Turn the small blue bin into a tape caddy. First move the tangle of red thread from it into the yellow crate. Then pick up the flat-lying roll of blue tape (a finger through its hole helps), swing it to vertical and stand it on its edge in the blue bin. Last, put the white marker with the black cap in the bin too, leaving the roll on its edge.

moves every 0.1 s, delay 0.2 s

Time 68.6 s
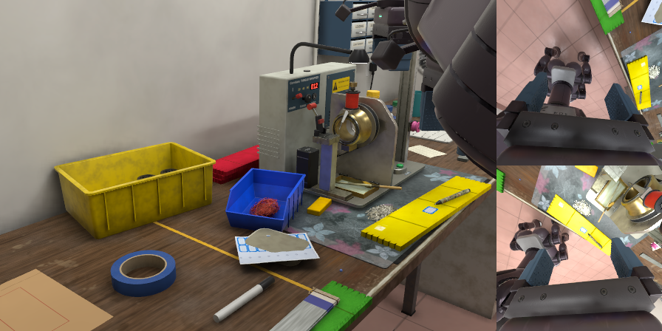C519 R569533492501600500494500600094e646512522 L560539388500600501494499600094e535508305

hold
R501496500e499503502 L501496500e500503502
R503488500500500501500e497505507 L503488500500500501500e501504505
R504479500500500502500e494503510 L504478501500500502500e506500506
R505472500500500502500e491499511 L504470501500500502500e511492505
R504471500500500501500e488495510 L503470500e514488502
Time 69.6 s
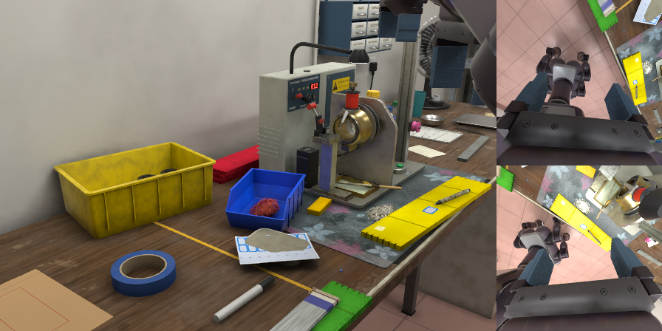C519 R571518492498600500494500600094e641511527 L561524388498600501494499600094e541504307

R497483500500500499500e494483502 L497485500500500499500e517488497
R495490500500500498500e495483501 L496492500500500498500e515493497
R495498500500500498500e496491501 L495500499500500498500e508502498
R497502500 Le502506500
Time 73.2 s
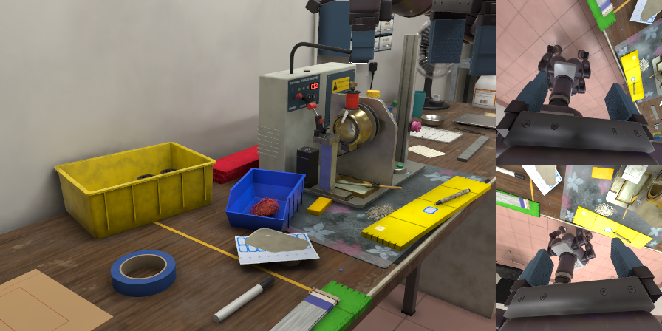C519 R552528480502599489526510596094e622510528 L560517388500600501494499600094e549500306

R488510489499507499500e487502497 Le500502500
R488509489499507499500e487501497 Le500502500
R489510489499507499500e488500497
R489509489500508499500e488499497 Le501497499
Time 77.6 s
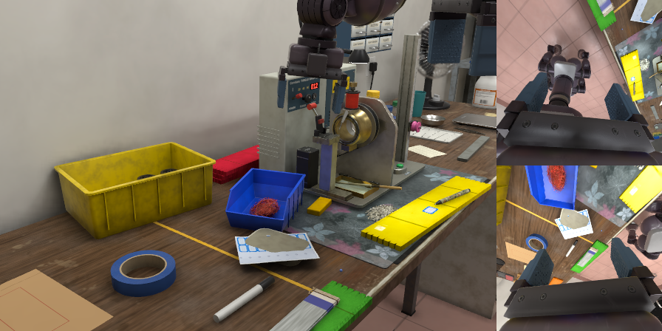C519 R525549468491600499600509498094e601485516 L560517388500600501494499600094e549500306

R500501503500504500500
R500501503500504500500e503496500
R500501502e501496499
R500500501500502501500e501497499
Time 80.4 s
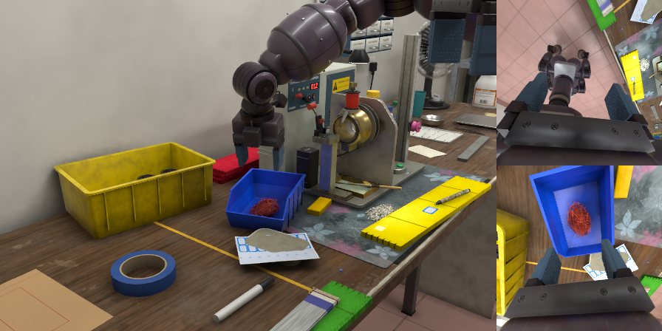C519 R504584487508597523594500467067e571494500 L560517388500600501494499600094e549500306

R508537517e497515501
R505534510e494515498
R502533505e492516496
R501532503e491517494
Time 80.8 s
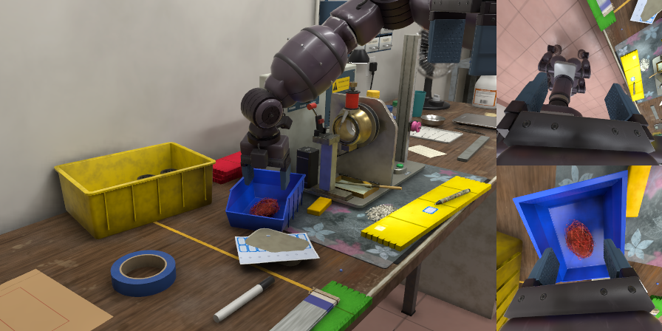C519 R508599495508597523594500467073e571499501 L560517388500600501494499600094e549500306

R500529500e491516494
R500523500
R501514500
R500505500
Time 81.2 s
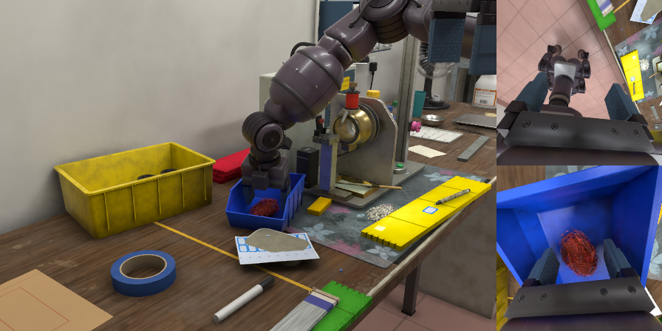C519 R508611496508597523594500467073e568506499 L560517388500600501494499600094e549500306

hold
R500499499500500500460
R500501500500500500460
R500501500500500500460
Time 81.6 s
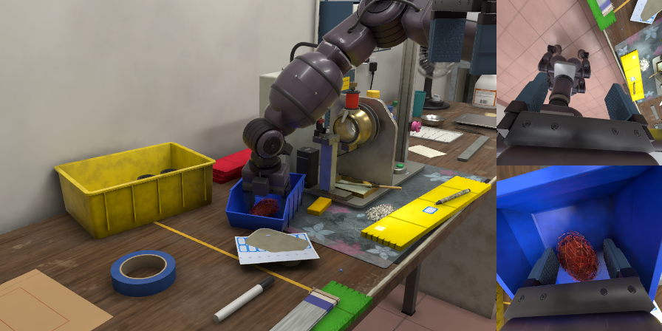C519 R508613496508597523594500467073e566508499 L560517388500600501494499600094e549500306

hold
R500499500500500500460
hold
hold
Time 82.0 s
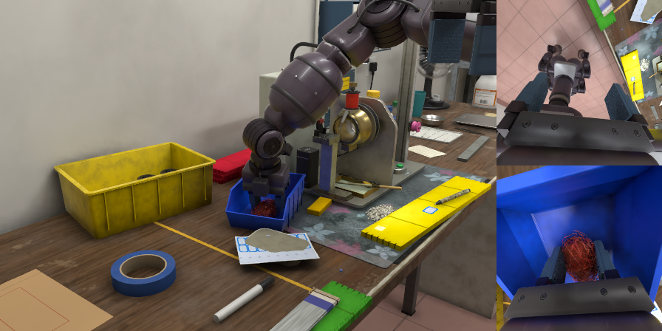C519 R508613496508597523594500467039e566509499 L560517388500600501494499600094e549500306

R500500500500500500497
hold
hold
hold
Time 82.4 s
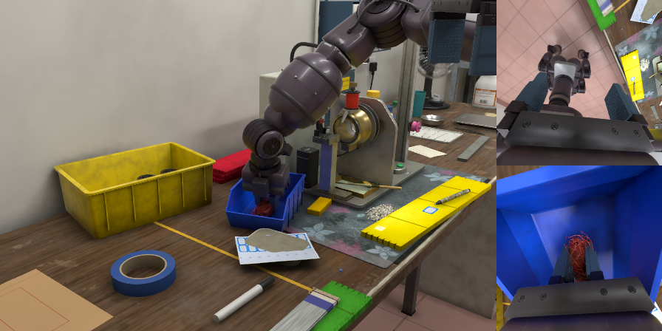C519 R508613496508597523594500467020e566509499 L560517388500600501494499600094e549500306

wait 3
R500485500500501501500
R500469500499502503500
R499452500499503504500
R500445500499504504500e522470513
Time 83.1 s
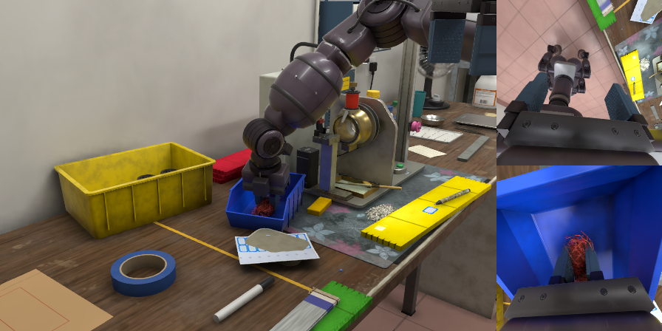C519 R508612496508597523594500467020e567508499 L560518388500600501494499600094e549500306

R498441499499505505500e523470512
R496442499499505505500e525474512
R489443498498506506500e519480508
R480446496498507507500e510484502
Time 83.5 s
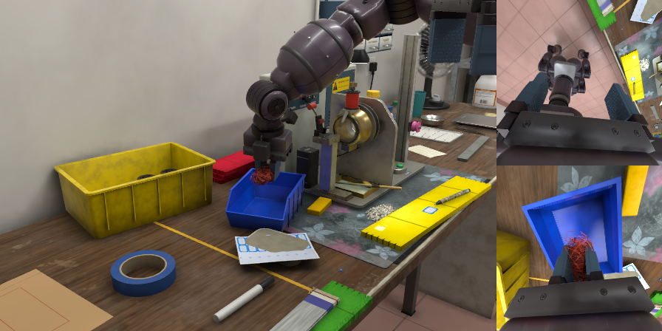C519 R508591496503598521592506462020e576496505 L560517388500600501494499600094e549500306

R467453492498508509500e497489494
R457462489498509510500e485492486
R449469487498510511500
R446475487498510511500
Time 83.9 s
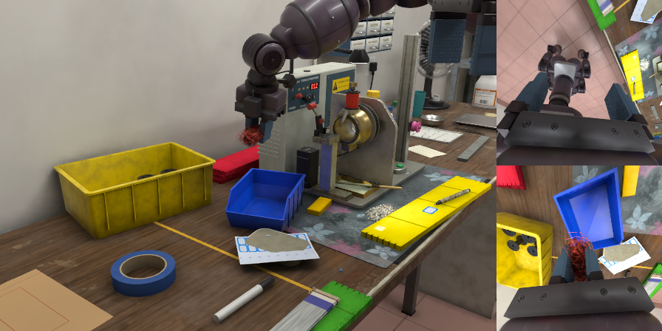C519 R500569494494598519587514453020e580489506 L560517388500600501494499600094e549500306

R443478487497510512500
R444479487497510512500
R444479488498510512500e469505466
R444479487498510512500
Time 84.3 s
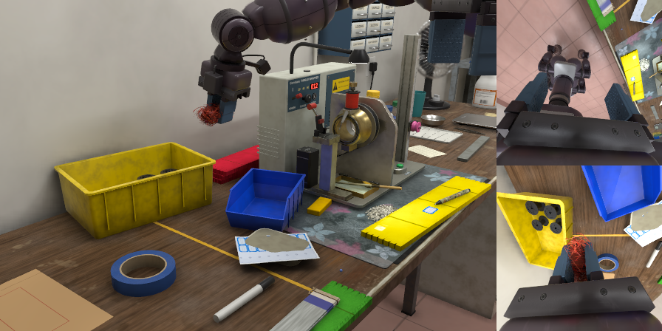C519 R479558489482597517577525441020e570489497 L560517388500600501494499600094e549500306

R446480488498510512500
R449482489498509511500
R457485492499508509500
R467488493499506507500
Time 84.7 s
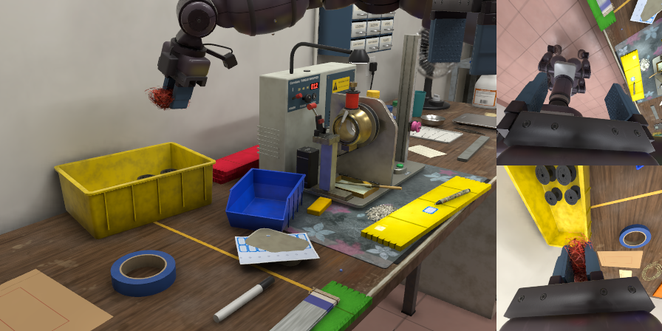C519 R457549483469594517563534430020e557493482 L560517388500600501494499600094e549500306

R481493497500504505500
hold
R498501501
hold
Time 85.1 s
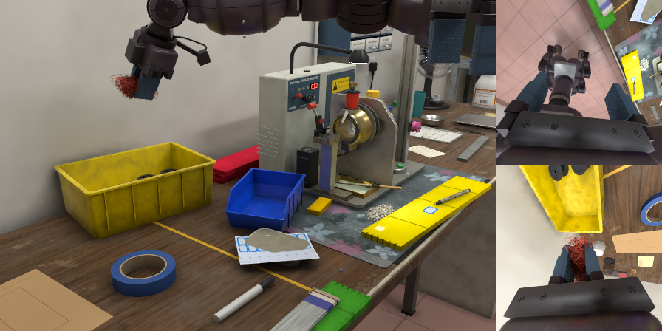C519 R443543480461590518553538424020e548500467 L560517388500600501494499600094e549500306

hold
R500500500
R500503500 L500502500
R500512500500500499500e498510509 L498508500500500499500e494513502
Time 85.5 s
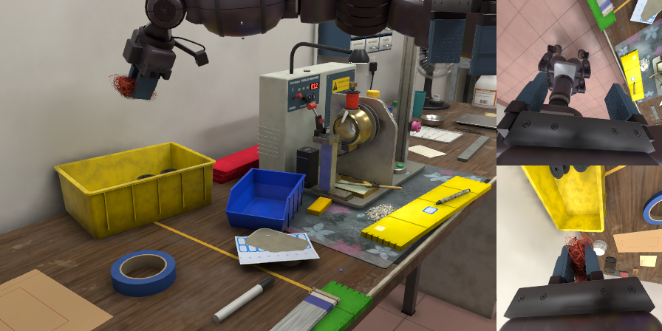C519 R442543480461590518552538424020e547501467 L560517388500600501494499600094e549500306

R499524500500500498500e497520520 L497518500500500498500e486526504
R497534501500500498500e496529530 L495526501e480538507
R495535500500500499500e496534532 L495529501500500499500e478539507
R499528500500500500500e497535530 L499527500e479538508
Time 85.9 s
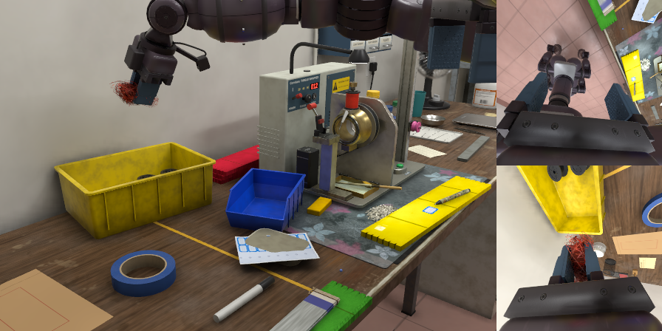C519 R443548480462591519552538424020e547505470 L560521388501600501494499600094e547505307

R501522500500500500500e497532526 L502523500500500500500e481534508
R500522500e497531523 L501522500e481532509
R499524500e496533521 L500522500e481532510
R500522500e497535520 L500522500e482532511
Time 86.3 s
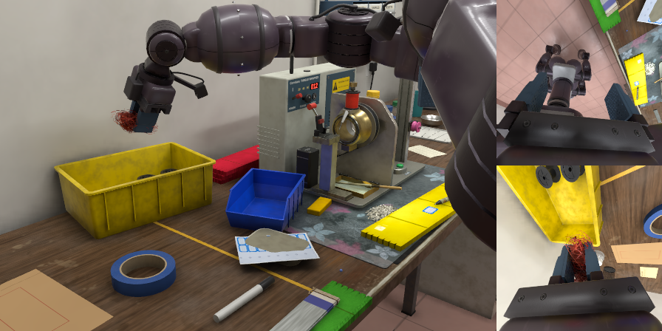C519 R442562480463591519553537424020e545518482 L558532388502600501494499600094e538521310

R501518500e497534518 L501519501e483529511
R501516500e497534516 L501519500e484527510
R500518500e497536514 L501520500e484525510
R500517501e496539513 L501521500e485523509
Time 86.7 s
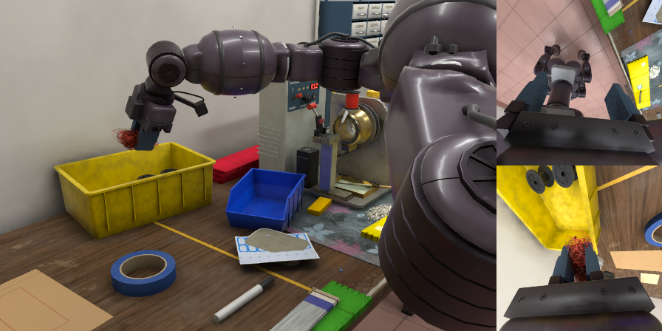C519 R442571480463591519553537424020e544532490 L558541388503600501494499600094e531534314

R501515501500500501500e497540512 L503519500500500501500e486521509
R502511500500500502500e497540510 L503517500e488518509
R502507500e496538507 L503513500500500502500e490514510
R501502500500500501500e495532502 L502507500e493508507
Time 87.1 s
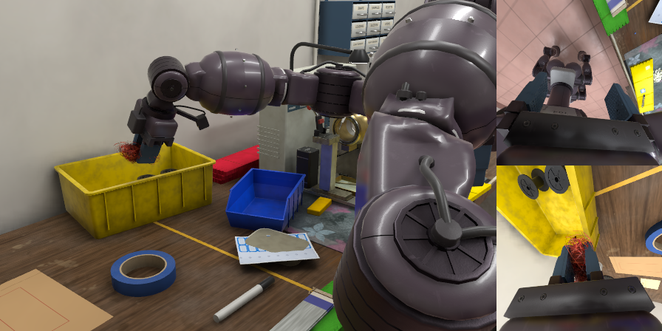C519 R442578480463591519553537424020e542548496 L559550388502600501494499600094e525543317

R500498501e497519499 L502501500500500501500
Re499507498
L501500500
R499505499
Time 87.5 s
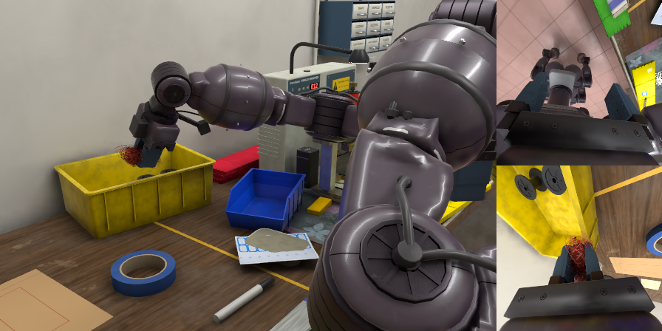C519 R442579480461590518552538424020e541560497 L559553388500600501494499600094e522547320

hold
hold
hold
Re502495502
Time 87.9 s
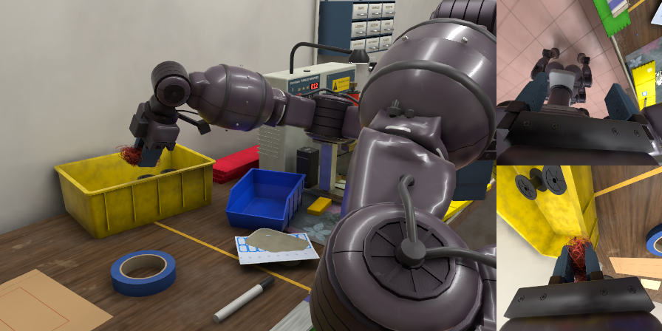C519 R442579480461590518552538424020e541560497 L560553388500600501494499600094e522547320

R500502500500500500500e503488504
R500500500e504483504
Re503483503
Re503484502
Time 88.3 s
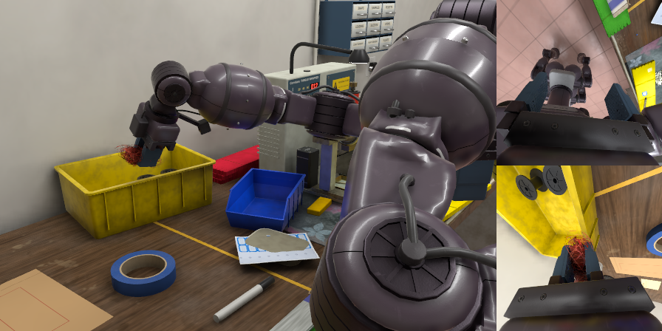C519 R442579480461590519552538424020e541558497 L560553388500600501494499600094e522547320

R500502500e503485502
Re504484502
Re502485501
Re502485500
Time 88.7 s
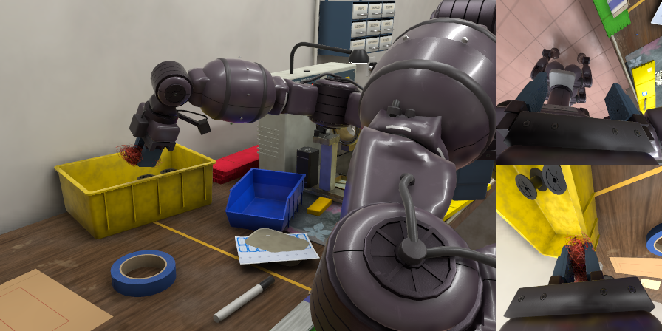C519 R442579480461590519552539424020e542551498 L560553388500600501494499600094e522547320

Re503485500
Re501485499
Re502485499
hold
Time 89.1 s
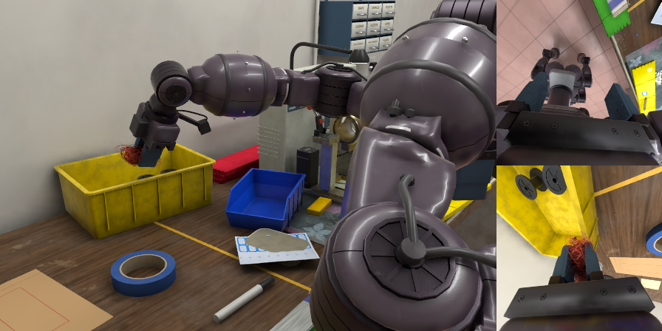C519 R442579480461590519552539424020e543545499 L560553388500600501494499600094e522547320

R500500500e500494499
Re502496500
hold
hold
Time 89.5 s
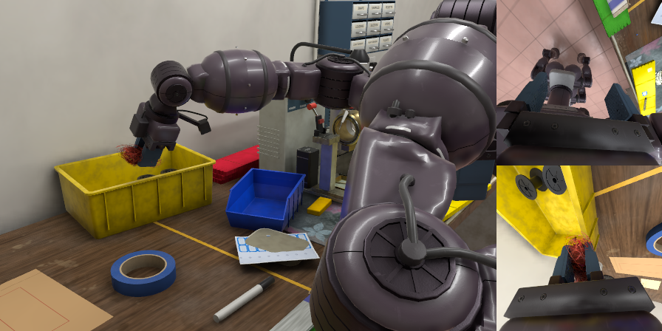C519 R442579480461590519552539424020e544541498 L560553388500600501494499600094e522547320

hold
hold
R488501510499503503500
R475503521498506507500
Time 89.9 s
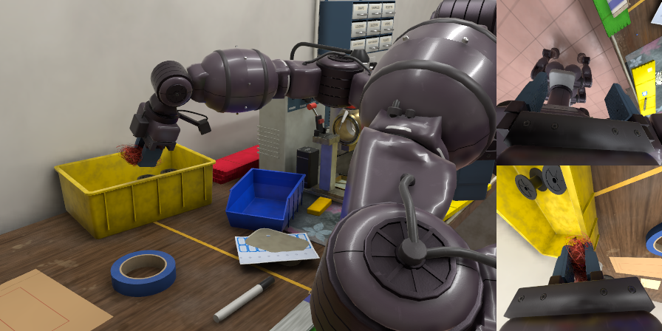C519 R442579480461590519552539424020e544540498 L560553388500600501494499600094e522547320

R463505531498509510500
R458505535498510512500
R457505535498510512500
R460507533498509511500
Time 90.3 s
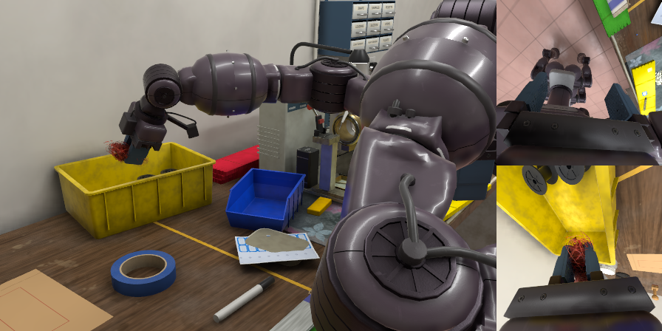C519 R432580489454586520541541419020e540543495 L560553388500600501494499600094e522547320

R468516526499507509500
R480531518500505507500
R490544510500503504500
R496550504e495522494
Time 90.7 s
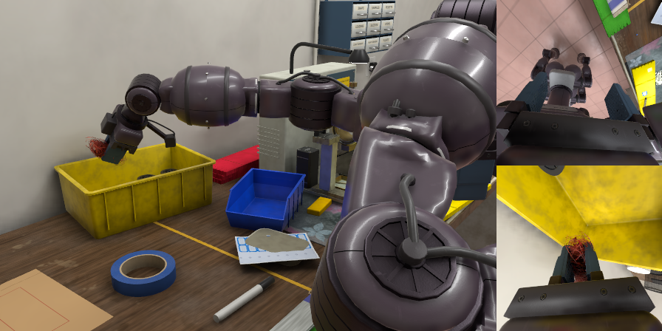C519 R417584501445580523526543414020e530549483 L560553388500600501494499600094e522547320

R498546500 L500500500
R500537500
R500525500
R500512500
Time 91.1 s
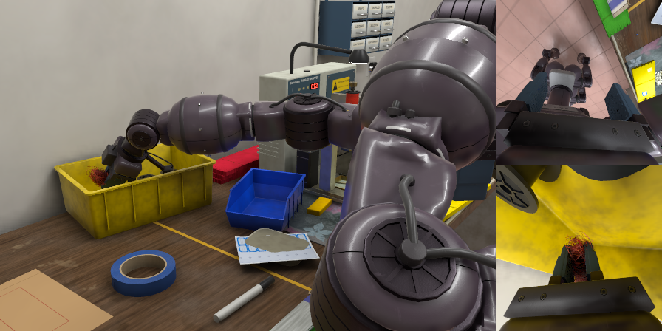C519 R415603502444579524523543413020e527558479 L560553388500600501494499600094e522547320

hold
hold
hold
R500501500500500500540
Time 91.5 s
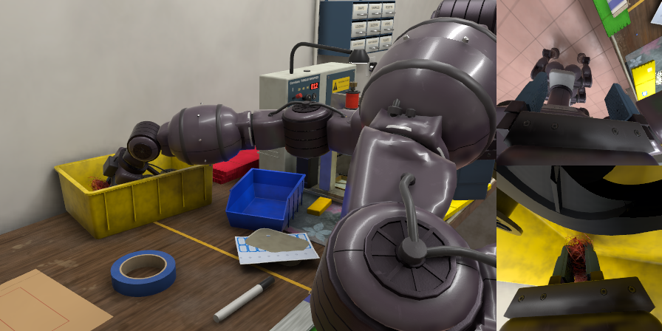C519 R415608502443579524523544413020e527561478 L560553388500600501494499600094e522547320

R500500500500500500540
R500500500500500500540
R500499500500500500535
R500500500
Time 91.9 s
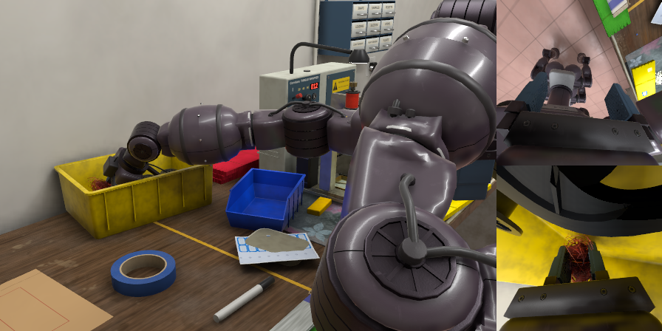C519 R415608502443579524523544413036e527561479 L560553388500600501494499600094e522547320

hold
R500498500
R500486500500499500500
R500470500501498499500
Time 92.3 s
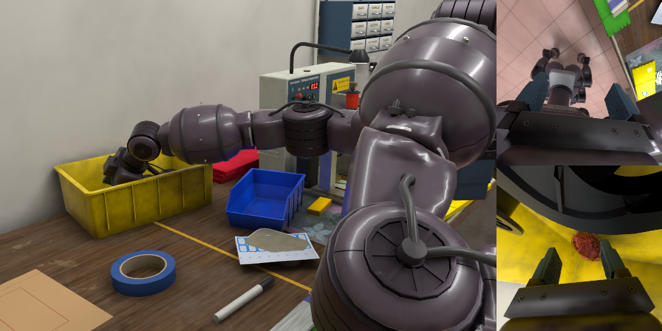C519 R415608502443579524523544413064e527561479 L560553388500600501494499600094e522547320

R500454500501497498500
R501447497501496497491
R506449490501493495500
R512456480503489493500e510472513
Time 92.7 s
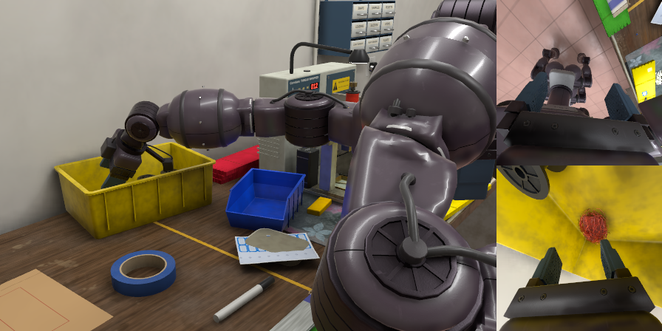C519 R415594502444580523527544414064e527556479 L560553388500600501494499600094e522547320

R518472471504485492500e515477520
R521488465504483490500
R523498463504483489500
R523501462504483489500
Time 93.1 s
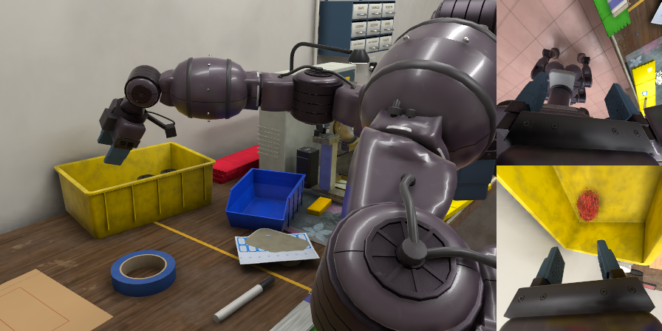C519 R421579493448584518545544422055e531546484 L560553388500600501494499600094e522547320

R524501461504483490500
R524503462504483490500
R523505462504483489500e505493503
R523507463504483489500
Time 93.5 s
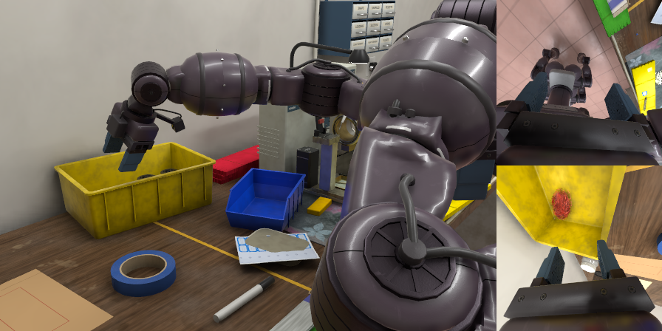C519 R431579479457589513567541438055e535543489 L560553388500600501494499600094e522547320

R523508463504483489500
R523511463504483489500
R522513464504483489500
R522514464504482489500
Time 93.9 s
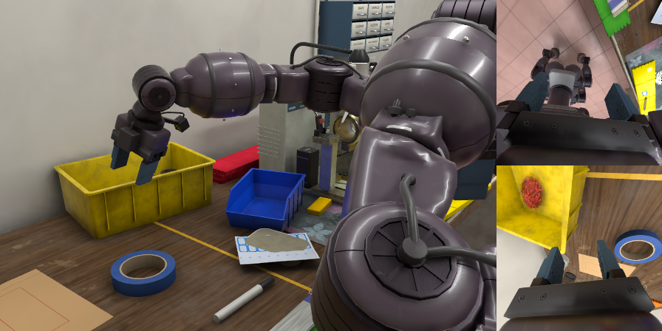C519 R440581464468594510585533459055e536541490 L560553388500600501494499600094e522547320

R523515465504483490500
R523516465504483490500
R522517466504483489500e492501490
R522517466504483489500e491500488
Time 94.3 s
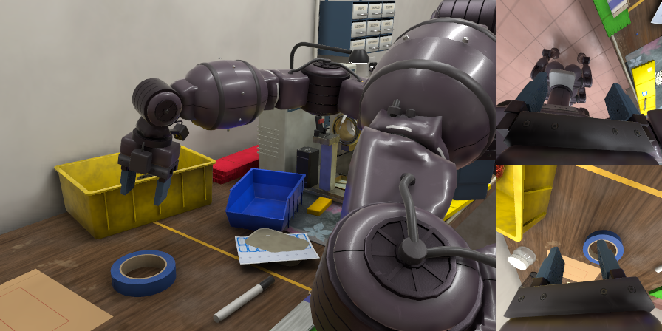C519 R449587450480597509596522483055e535542489 L560553388500600501494499600094e522547320

R522516466504483490500
R521515467504484490500
R517513474503487492500
R513509481502491494500
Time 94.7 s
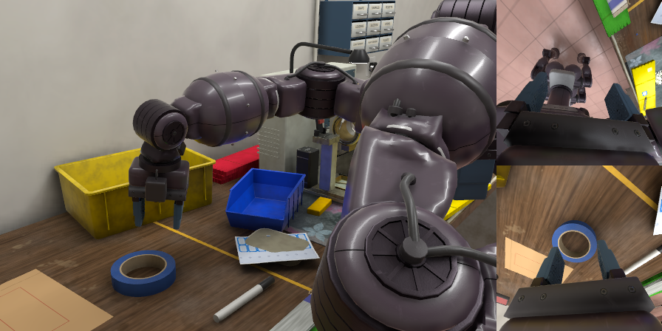C519 R459593436491599512599508507055e532543485 L560553388500600501494499600094e522547320

R507504490501495497500
hold
hold
hold
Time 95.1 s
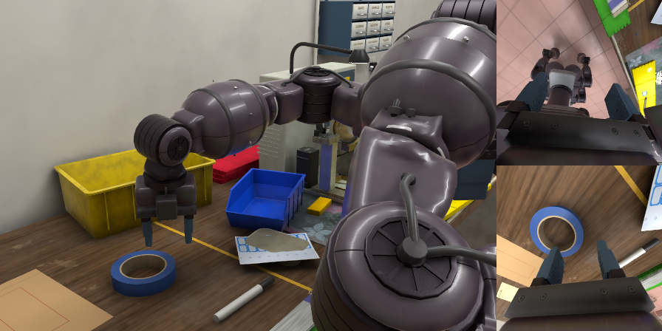C519 R463597429497599514598500519055e529545481 L560553388500600501494499600094e522547320

hold
hold
R499504503505500501500
R499509506510500501500
R498515507514500502500
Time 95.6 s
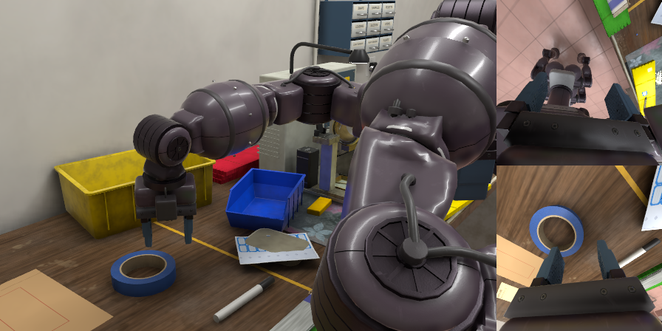C519 R463597429497599514598500519055e529545481 L560553388500600501494499600094e522547320

R497520508516500503500e493502489
R498526508515500503500e493505489
R498529506512500502500e494509490
R499528504507500501500e495511493
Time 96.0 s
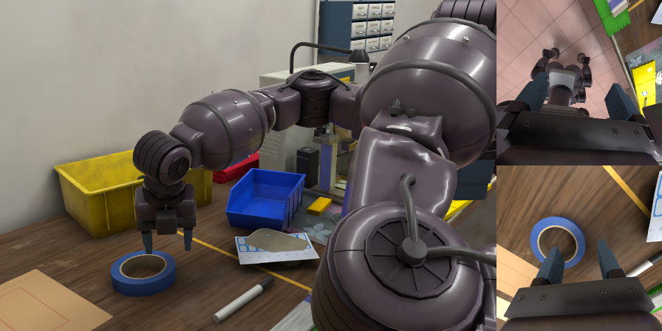C519 R462602432494595531598500519055e527546478 L560553388500600501494499600094e522547320

R500524502
R500515500
hold
hold
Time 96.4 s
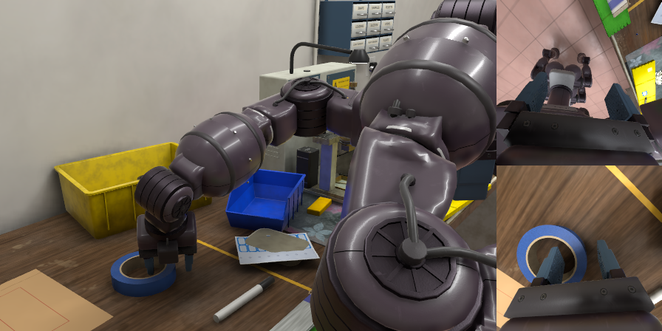C519 R462613434492591542598500519055e525550475 L560553388500600501494499600094e522547320

R500500500500500500460
R500501501500500500460
R500500500500500500460
R500499500500500500460
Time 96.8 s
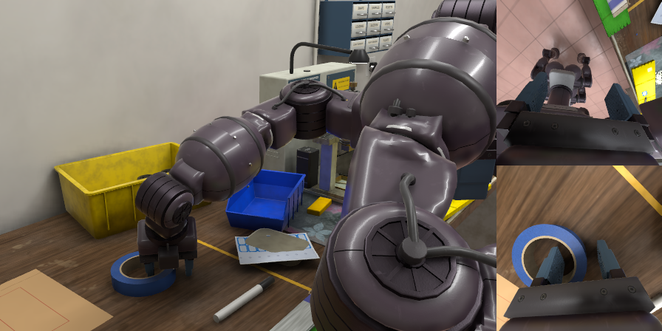C519 R462614434492591542598500519055e525550475 L560553388500600501494499600094e522547320

R500500500500500500468
hold
hold
R500500500
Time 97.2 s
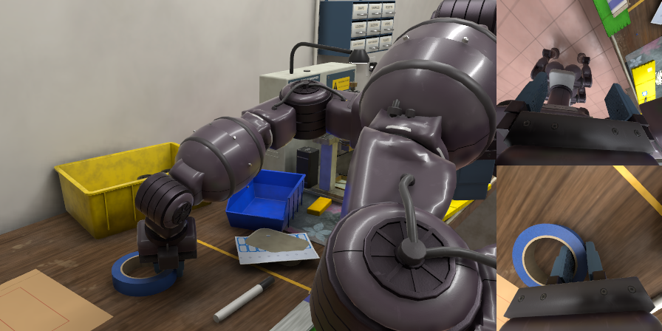C519 R462614434492591542598500519024e525550475 L560553388500600501494499600094e522547320

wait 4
R500497500 L500498500
R499490500500500501500e504505502 L501492500500500501500e503490499
R499479500e507505502 L502484500e507481497
R500471501500500502500e510501500 L504476500500500502500e511474496
R501466500e511494498 L504471500e513471495
R500468500500500501500e511491495 L502471500500500501500e514471495
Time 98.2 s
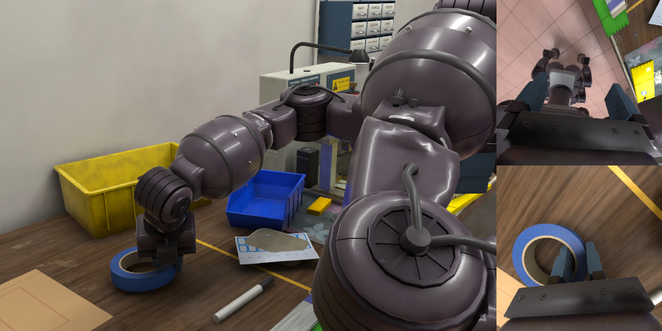C519 R461610434492591542598500519023e526551475 L560550388499600501494499600094e523543320

R500470500500500501500e510489493 L501472500e514472494
R500475500e510487492 L501477500e514475493
R500477500e510487491 L500478500e515476493
R500480500e511486489 L500481500e515477492
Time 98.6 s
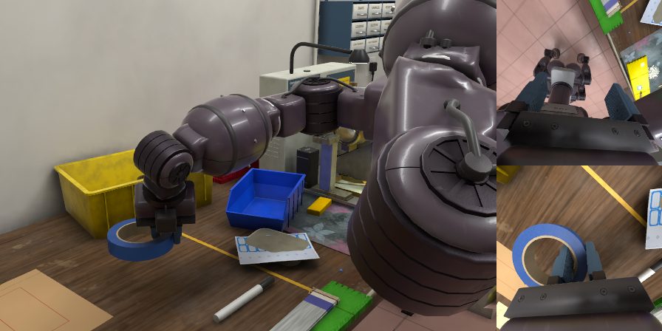C519 R461596434490591541598502519023e530548474 L561538388498600501494499600094e529531318

R501480500e512486488 L500479500e517475492
R501478501e512485486 L501478500e518474492
R501480500e513486484 L500479500e519475491
R500482500e513487482 L499480500e519475491
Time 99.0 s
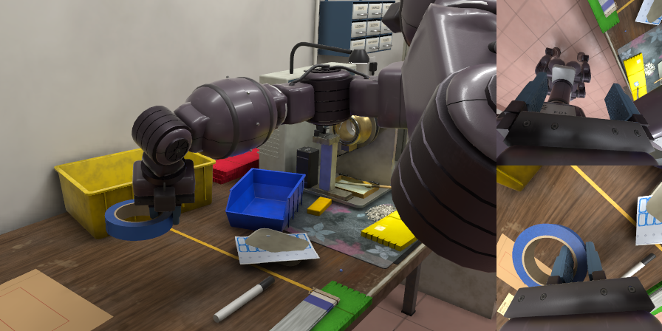C519 R461587434490590541598503519023e534542469 L561529388498600501494499600094e535521315

R500485500e513489480 L498481499e519476491
R500486501500500499500e513490477 L497482499500500499500e519477491
R501492500e513492473 L497487499e519480491
R501500500501500499500e511498474 L497494500500500498500e515487493
